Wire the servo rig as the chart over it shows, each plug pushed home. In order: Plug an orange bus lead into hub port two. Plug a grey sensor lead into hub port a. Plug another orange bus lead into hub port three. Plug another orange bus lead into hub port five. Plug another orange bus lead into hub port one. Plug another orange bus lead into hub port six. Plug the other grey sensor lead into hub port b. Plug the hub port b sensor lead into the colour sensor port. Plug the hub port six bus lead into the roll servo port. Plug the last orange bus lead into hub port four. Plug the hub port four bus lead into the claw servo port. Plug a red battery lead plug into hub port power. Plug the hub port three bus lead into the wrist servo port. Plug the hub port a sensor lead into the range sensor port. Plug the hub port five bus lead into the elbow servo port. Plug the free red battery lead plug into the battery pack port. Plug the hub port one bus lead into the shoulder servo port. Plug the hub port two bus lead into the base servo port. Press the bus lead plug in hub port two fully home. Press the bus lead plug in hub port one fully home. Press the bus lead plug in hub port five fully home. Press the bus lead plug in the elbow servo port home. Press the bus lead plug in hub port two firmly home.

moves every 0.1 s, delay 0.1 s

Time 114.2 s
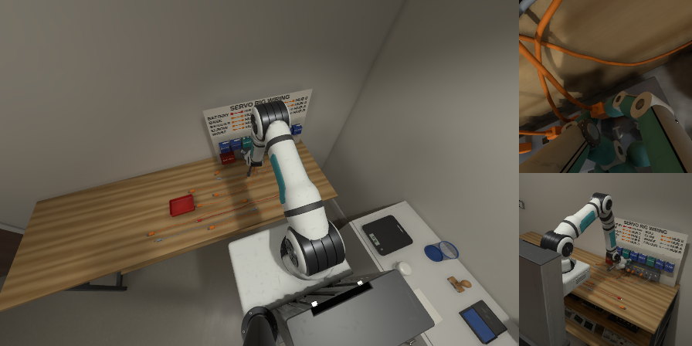C556 R490724434487574566468434568038t500528600i511496645m516522608r485520607l485495647e511585353

R500498504502500501500
R499498505503500501500
R499498504503500501500
hold
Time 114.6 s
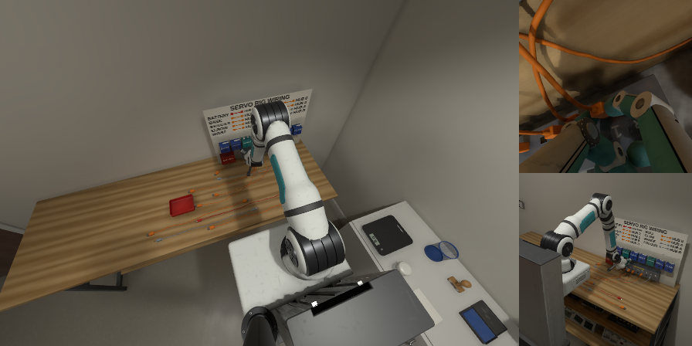C555 R490724435487572568468432566038t500528600i511496645m516522608r485520607l485494647e511585354

hold
hold
R501499502
R501499501
R501499500
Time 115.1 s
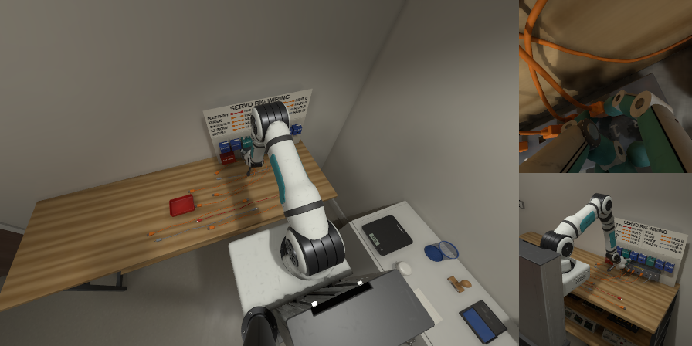C555 R490724435487572569468431565038t500528600i511495645m516522608r485520607l485494647e511585354

hold
R501498500
hold
hold
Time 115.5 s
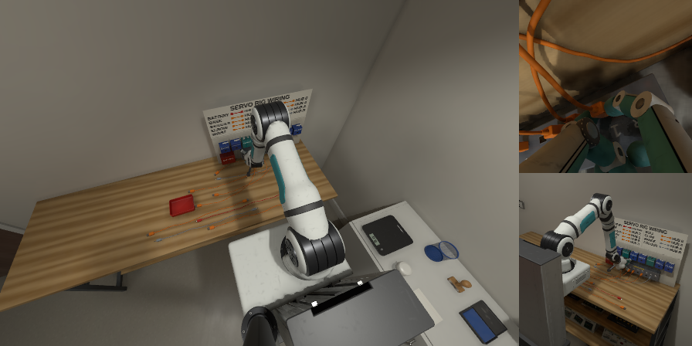C556 R490724434486571569468431565038t500528600i511496645m516522608r485520607l485494647e511585354

hold
Ri506498500l497499500
Rl495498500
R501499500i506498500l494498500
Ri504499500l493499501
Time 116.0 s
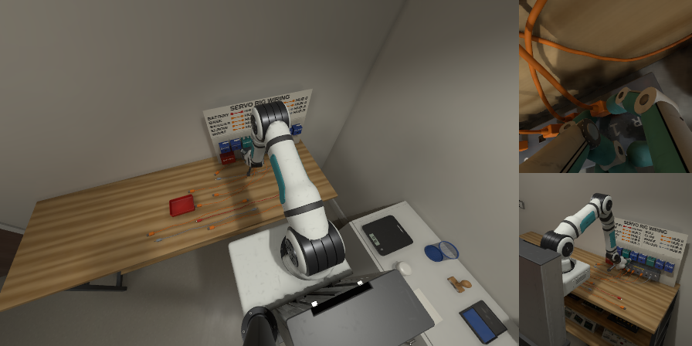C556 R490724435486571569469431565038t500528600i516495645m516522608r485520607l484493646e511585354

Ri501500500l493499502
Ri498501500l495500503
Rl500501502
Rl504502501
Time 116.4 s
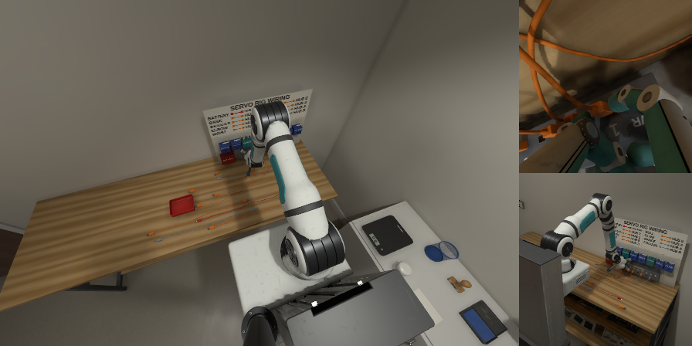C556 R490724434486571569469431565038t500528600i517494645m516522608r485520607l481494647e511585354

Ri499500500l506502500
Rl505501500
Rl501499500
Rl498498499
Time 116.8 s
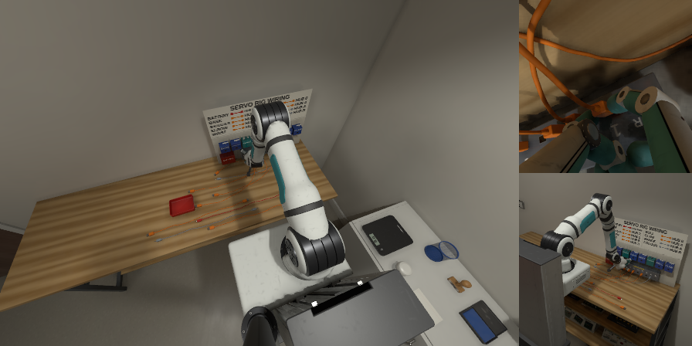C556 R490724434486571569469431565038t500528600i516495645m516522608r485520607l486495648e511585354

R501499499l495496500
R502500497499500502500l495497500
R503500494497500504500l495498501
R505501493496500505500l495499501
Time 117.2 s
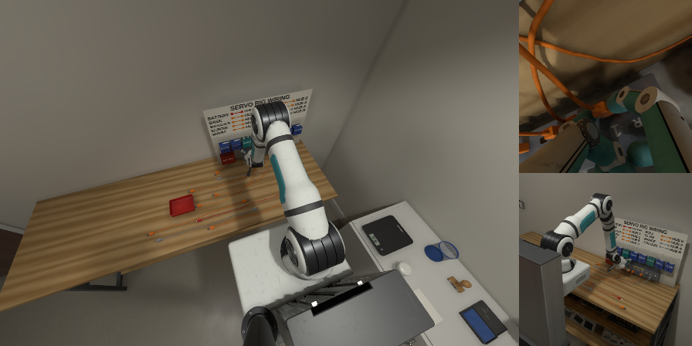C556 R490724434485572568470431566038t500528600i516495645m516522608r485520607l483492647e512585354

R506501491495500505500l499501500
R505501491495499505500i500500501
R504500493496499504500
R503500496498500503500
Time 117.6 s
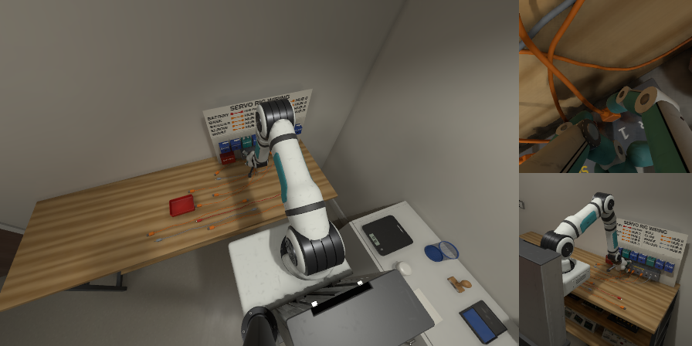C556 R492725430480575563474434570038t500528600i516494646m516522608r485520607l480493647e514584354

hold
R500499499500500500500
hold
hold
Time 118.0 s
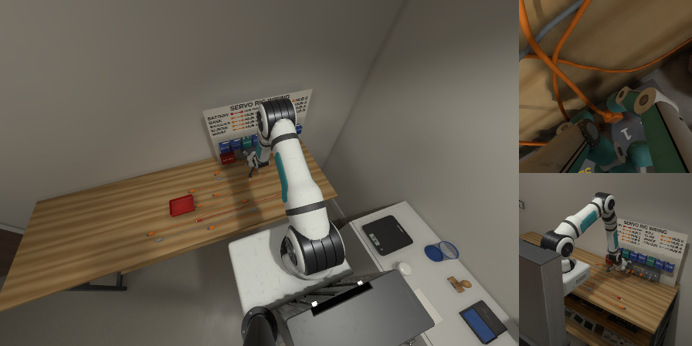C556 R492725430479575562475434571038t500528600i516495646m516522608r485520607l481493647e516583354

Ri494502500l506502500
hold
Rl506502500
Ri494502499l506502500
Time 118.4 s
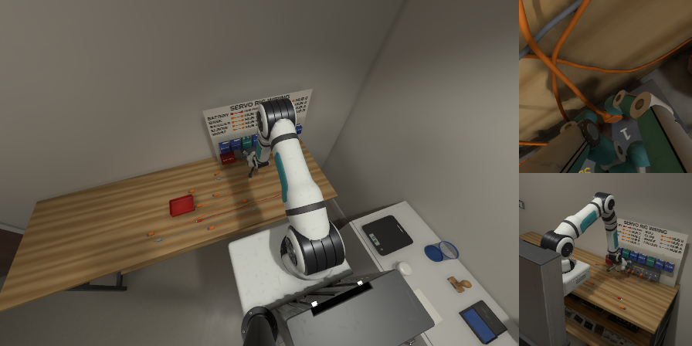C556 R492725430479575562475434571038t500528600i512496646m516522608r485520607l485494648e515583354

Ri496502500l506502499
Ri498501500l506502499
Rl504502499
Ri499501500l505503498
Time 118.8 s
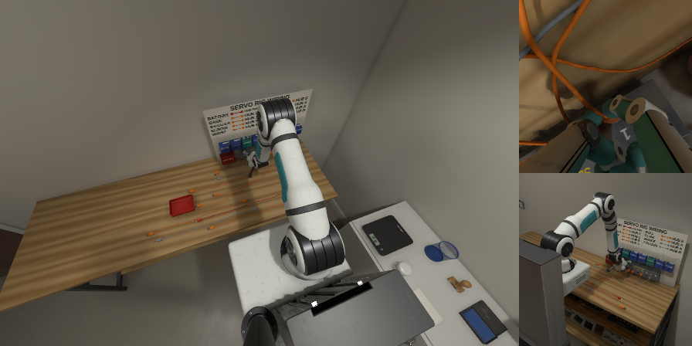C556 R492725430479575562475434571038t500528600i508497647m516522608r485520607l490496648e515583354

R501499500i498501500l507504497
Ri496501500l508505496
Ri495501499l509505495
Ri493500497l509505494
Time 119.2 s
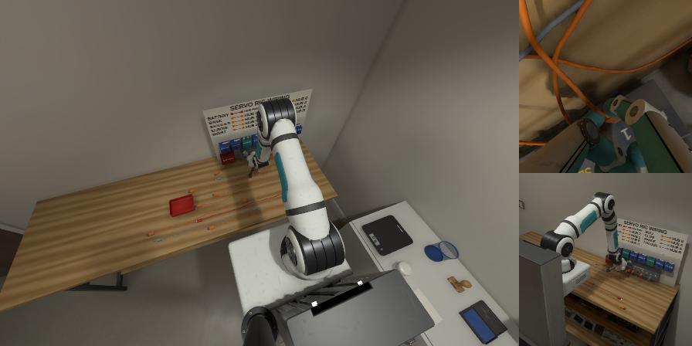C556 R492725430479575562475434571038t500528600i509498648m516522608r485520607l492497648e515583354

Ri492500496l507504495
R500499502
R500498503
R499498505
R498498507
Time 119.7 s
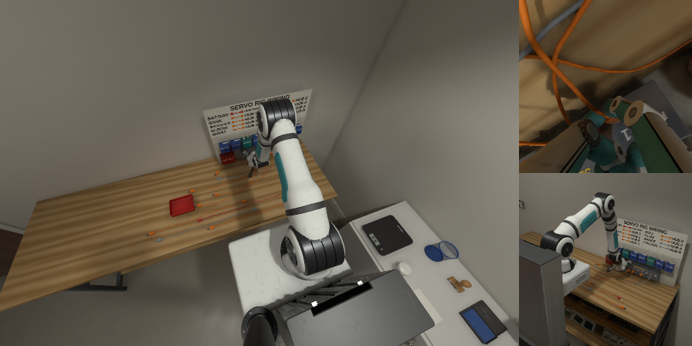C556 R492725430479576562475435571038t500528600i508498648m516522608r485520607l492497647e515583354

R497498509
R497497511
R497497512i500503498l501504499
R497498510i502505499l502506498
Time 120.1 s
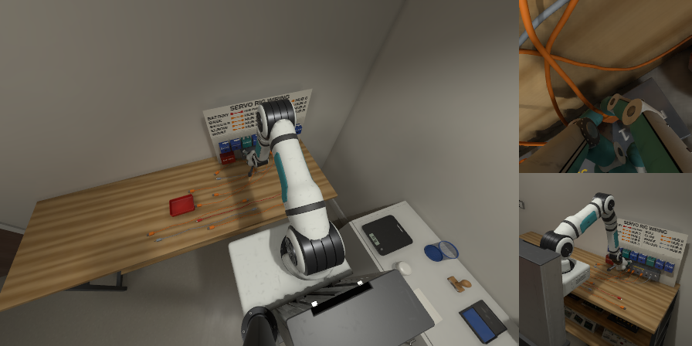C555 R491725432479576562475435572038t500528600i508495648m516522608r485520607l491495647e515584355

R497497509i502509498l503509497
R497497509i499511497l504511497
Ri496512496l505512496
Ri493512496l506512496
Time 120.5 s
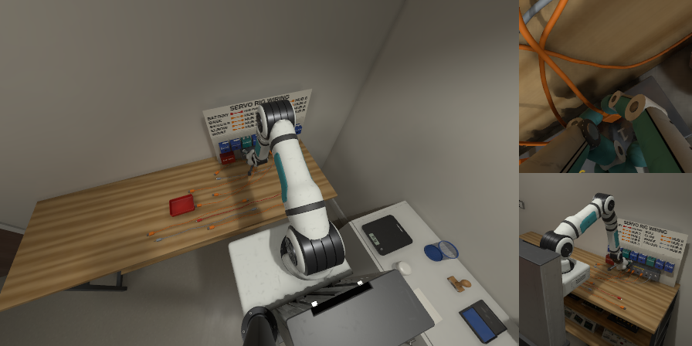C555 R491725434479576561475436572038t500528600i510494647m516522608r485520607l493494647e515585355

R497497509
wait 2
R498497508
R498498506
R499498504
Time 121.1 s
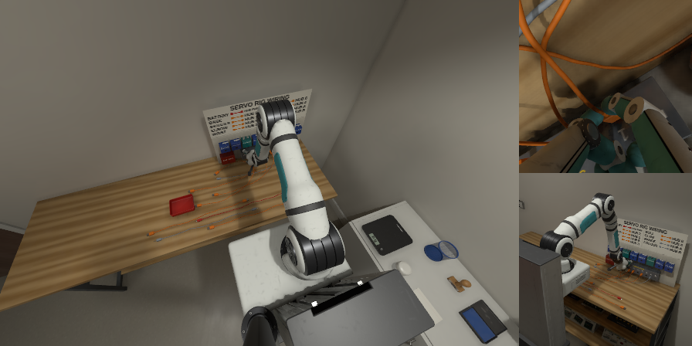C555 R491725433479576561475436572038t500528600i509495648m516522608r485520607l492495647e515584355

R500498501
R500497500
R501497500
Ri498498499l501498499
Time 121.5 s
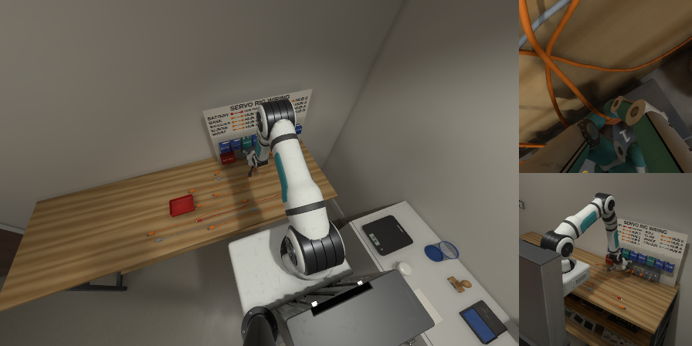C556 R491726431479576561475435572038t500528600i509499647m516522608r485520607l492499647e515584354

R500497501i496496498l501496499
Ri495494497l501494499
Ri494497497l502496498
Ri494500496l504499498
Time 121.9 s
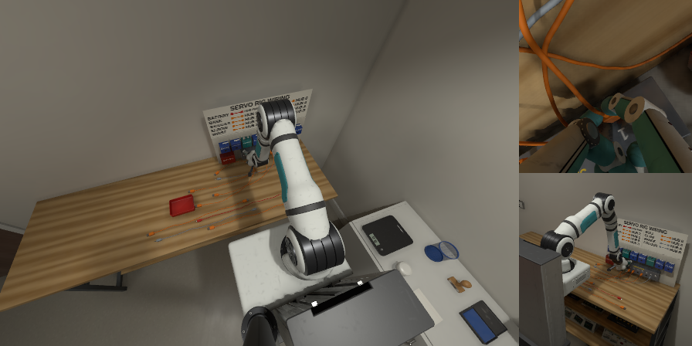C556 R491725432479575562475434571038t500528600i509494647m516522608r485520607l491495647e515584354

Ri493504496l505502497
R502499498
R503499498
hold
hold
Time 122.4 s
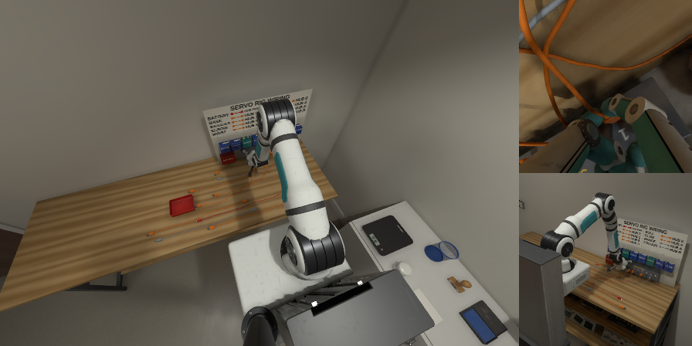C556 R491725431479575562475434571038t500528600i508496647m516522608r485520607l491496646e516584354

hold
Ri506498501l494498501
hold
hold
Ri506498500l494498500
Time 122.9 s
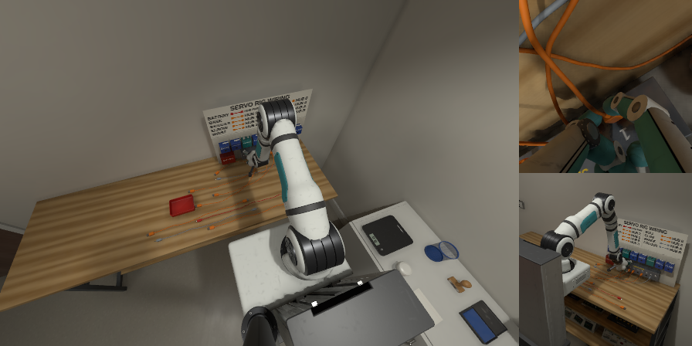C556 R492725431479575562475434571038t500528600i512495647m516522608r485520607l488495647e516584354

Ri505499500l496499500
Ri503500499l497500499
Rl499501500
hold
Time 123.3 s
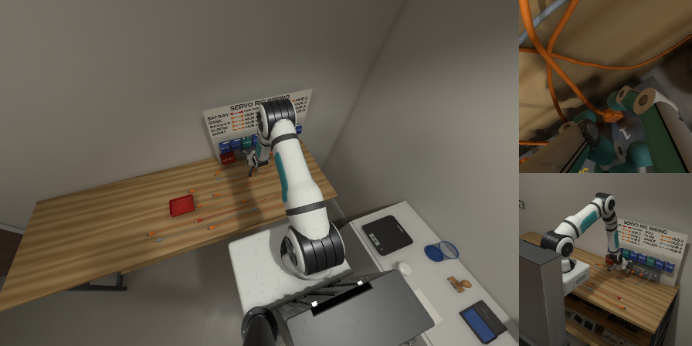C556 R492725431479575562475434571038t500528600i517494647m516522608r485520607l483493647e516584354

hold
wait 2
R500499500
hold
hold
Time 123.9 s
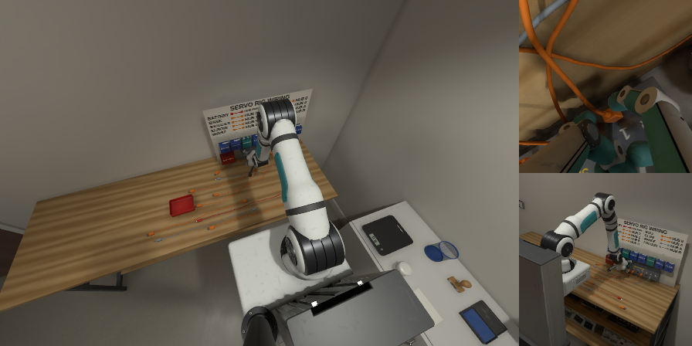C556 R491725432479575562475434571038t500528600i517494647m516522608r485520607l483494647e515584354

hold
R502495497
R503491493
R504484485500502500500
R504480478500505500500
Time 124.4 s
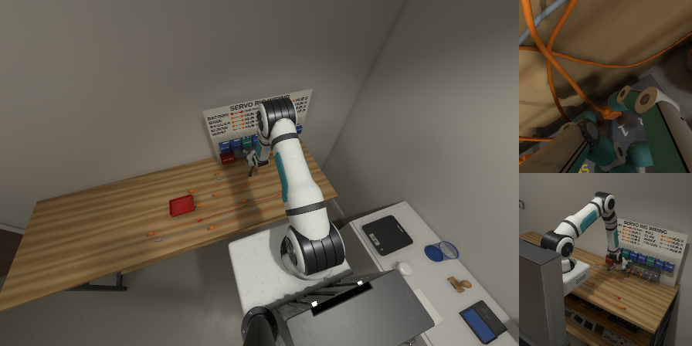C556 R492723430479575562475434571038t500528600i517494647m516522608r485520607l483494647e516582353

R502478470500510501500
R499482463500516500500
R495489461500520500500
R493496463500522500500
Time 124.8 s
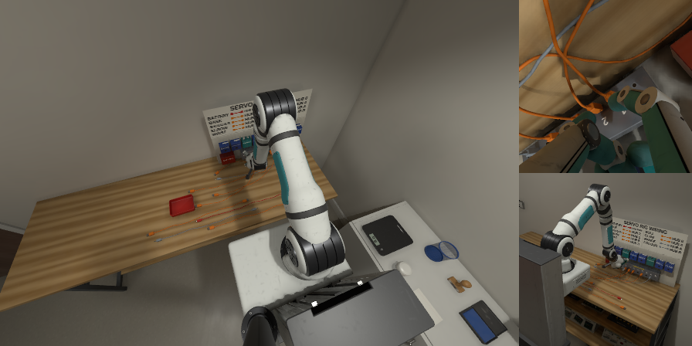C556 R492715419487575565486434574038t500528600i517494647m516522608r485520607l483494647e511572347

R493500464500523500500
R492501464500525499500
R492501463500526499500
R491502462500526500500
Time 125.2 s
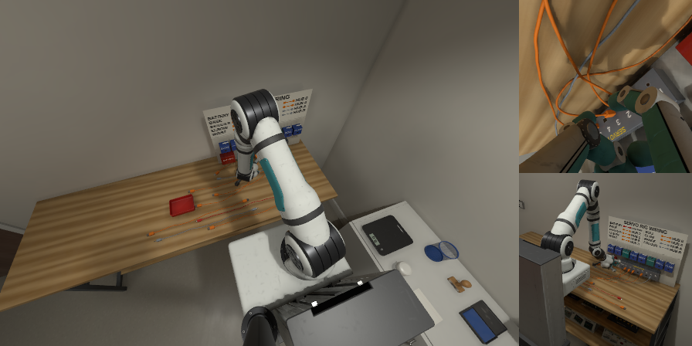C556 R490715403509575565512434574038t500528600i517494647m516522608r485520607l483494647e498569339

R491502461500527500500
R490502460499528500500
R490502458499529500500
R490502458499530500500
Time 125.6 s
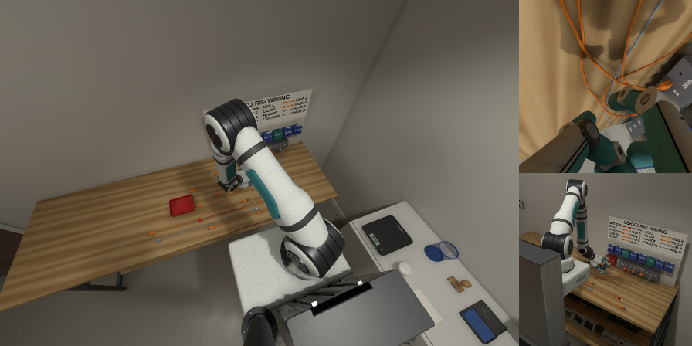C555 R486715387534575557539434564038t500528600i517494647m516522608r485520607l483494647e486570330

R490504459500530500500
R490506461500528500500
R493509469499522500500
R495510478499516500500
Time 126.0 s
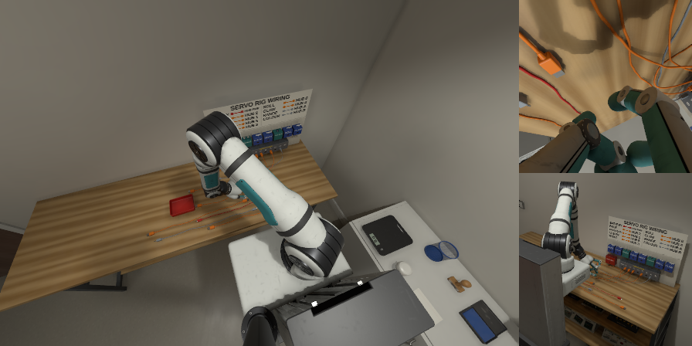C555 R483717369554575538562434542038t500528600i517494647m516522608r485520607l483494647e477574324

R498510488500509500500
R499508495500504500500
hold
hold
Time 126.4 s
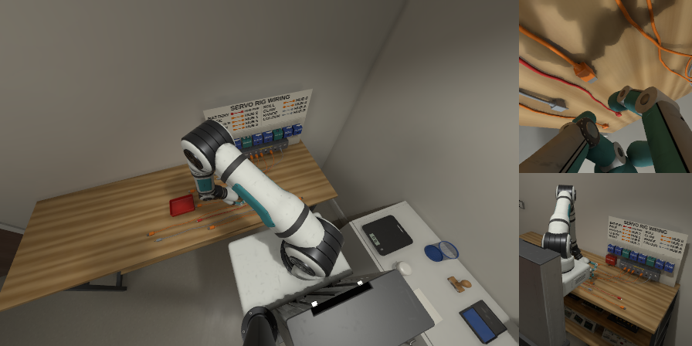C555 R481721362559575529568434533038t500528600i517494647m516522608r485520607l483494647e473579323

hold
R502502500500501501500
R502506500500503501500
R501511499500504500500
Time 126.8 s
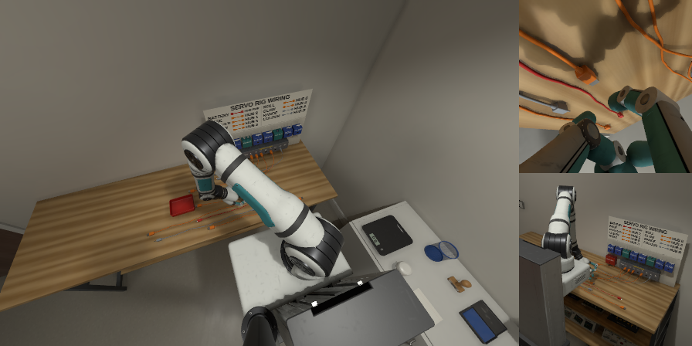C555 R481722363559576528569435532038t500528600i517494647m516522608r485520607l483494647e473579323

R501514499500504500500
R501516499500504500500
R502516499500504500500
R501514499
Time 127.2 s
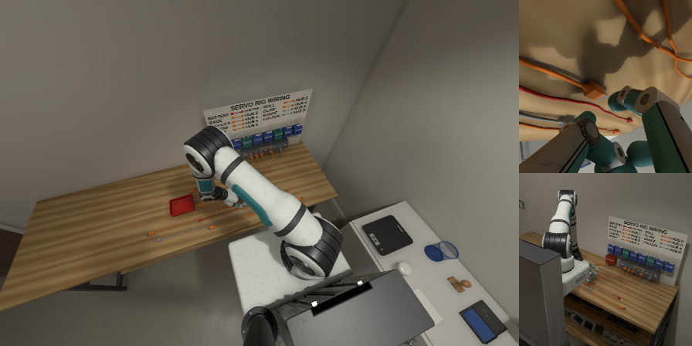C555 R481729362561575524570434528038t500528600i517494647m516522608r485520607l483494647e472585325

R501510499
R501507499
R501504500
hold
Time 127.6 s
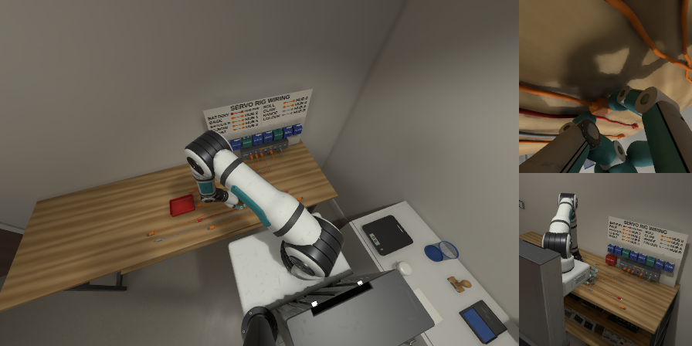C555 R481733362562575523570434527038t500528600i517494647m516522608r485520607l483494647e471590327

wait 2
Ri491502497
Rl509503497
Ri491503497
Ri492503497
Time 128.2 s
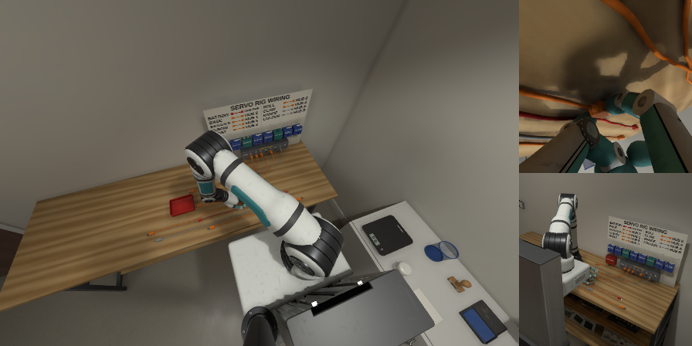C555 R481734362561575523571434527038t500528600i512496645m516522608r485520607l484495647e470590327

Ri491503496l507501497
Ri490502495
Ri491501496
Ri492500496l508501496
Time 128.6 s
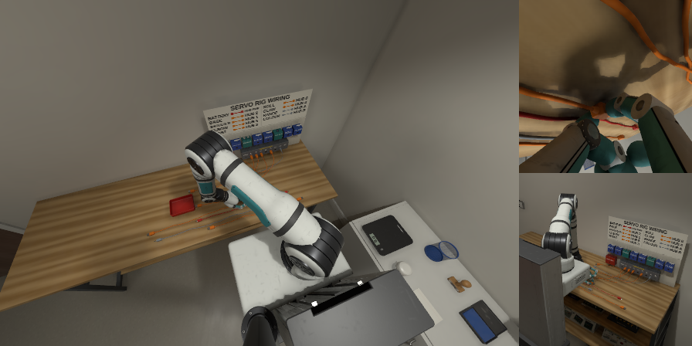C555 R481734362561575523571434527038t500528600i511498645m516522608r485520607l485497647e470590327

hold
hold
R501496499
R501492499
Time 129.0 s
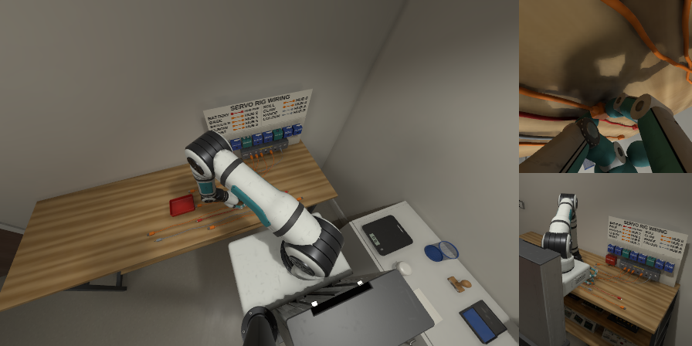C555 R481734362561575523571434527038t500528600i511498646m516522608r485520607l485497647e470590327

R502484500
R505477501500498500500
R513474504500495500500
R523475508500491500500
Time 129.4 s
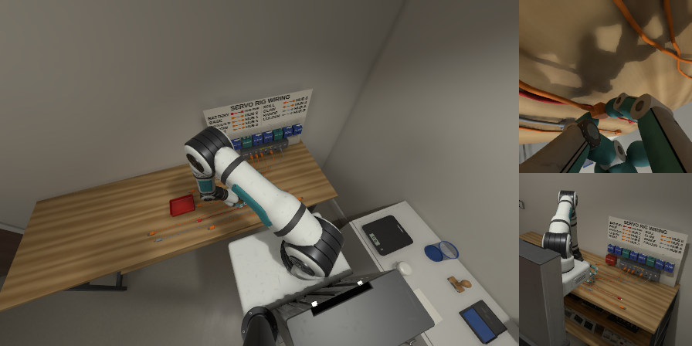C555 R482728362561575524570434528038t500528600i511498646m516522608r485520607l485497647e472585326

R536481514500485500500
R545488518500481500500
R548494518500480500500
R547497517501480500500
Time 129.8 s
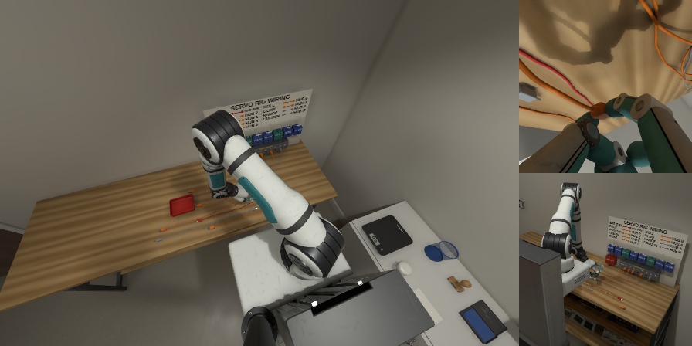C555 R495720369555576535564435541038t500528600i511498645m516522608r485520607l485497647e481574328

R545498517501481500500
R543498518501481500500
R543498518501481500500
R542498521500480500500
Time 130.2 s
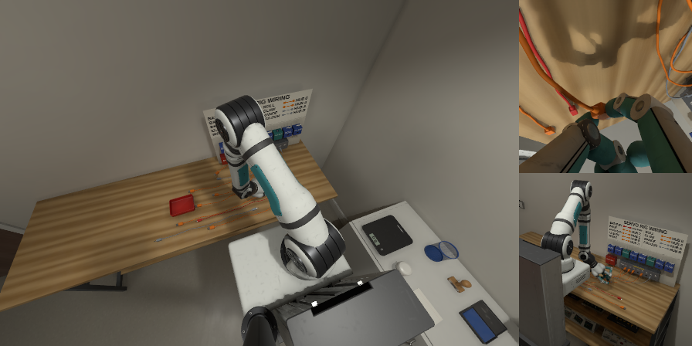C555 R514719377543576549549435557038t500528600i511498645m516522608r485520607l485497647e494570337

R540498526500480500500
R538497532501479500500
R535496541501476500500
R529495549501475501500
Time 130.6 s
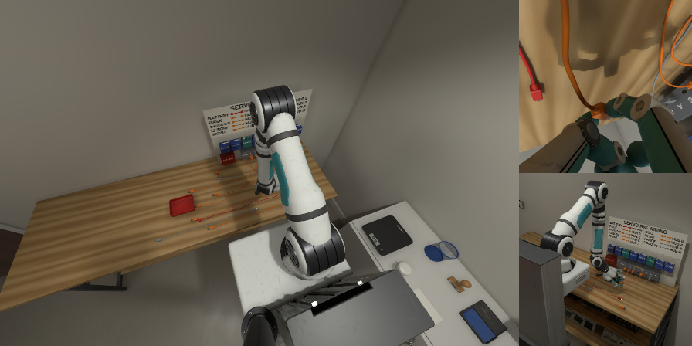C555 R528719386529576558533435568038t500528600i511498645m516522608r485520607l485497647e515569346

R521496555501474501500
R513498557500474500500
R505500556500475500500
R499502554500477500500
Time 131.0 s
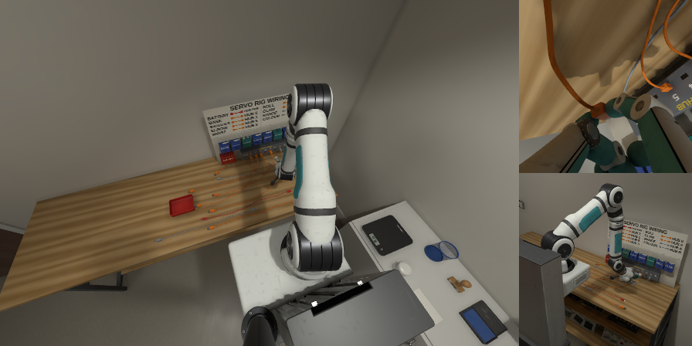C556 R538717411503576565503435576038t500528600i511498645m516522608r485520607l485497647e536570350

R495505551501479500500
R492509548501482501500
R491513540500488501500
R492515531500492500500
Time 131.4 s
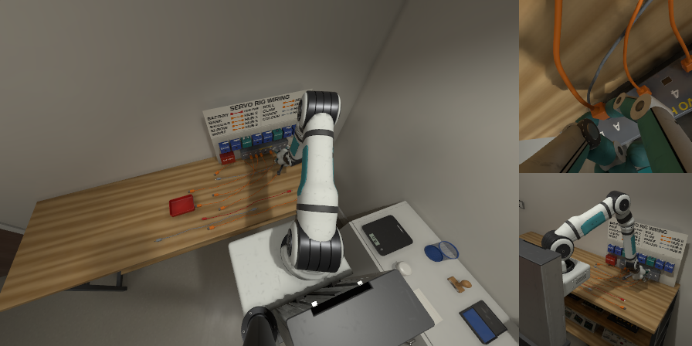C556 R536720433483575564481434573038t500528600i511498645m516522608r485520607l485497647e544578354

R492515521
R494512514
R496507508
R498503504
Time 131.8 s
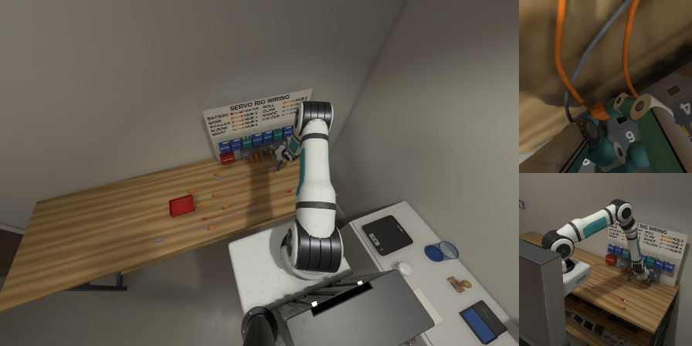C556 R533727443479576562475435572038t500528600i511498645m516522608r485520607l485497647e543588358

hold
hold
hold
R499498500501499499500
